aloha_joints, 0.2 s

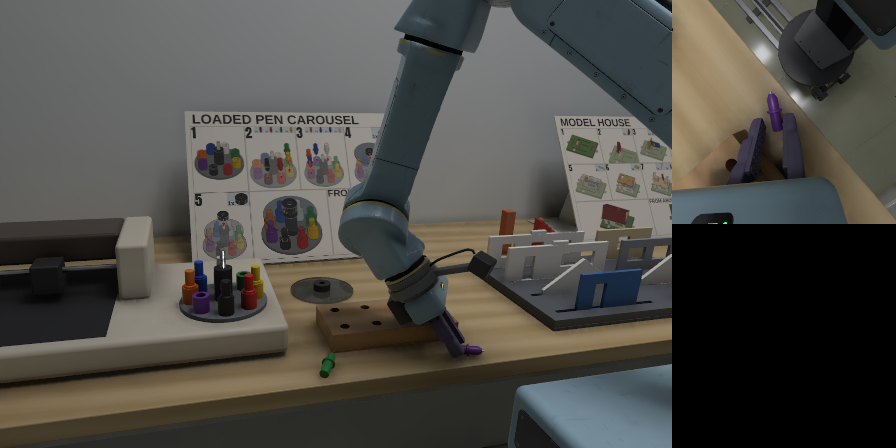R joints -41 47 3 119 -30 60 -20, 322 205 17, -30 -51 -81, -87 50 1, 21. Torso joints 513. Camera -221 527 358, 92 -27 -29, -27 -96 4
[-0.719, 0.815, 0.048, 2.071, -0.529, 1.041, -0.346, 0.29, 0.513]

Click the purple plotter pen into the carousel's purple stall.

[-0.715, 0.816, 0.046, 2.070, -0.532, 1.039, -0.349, 0.30, 0.513]
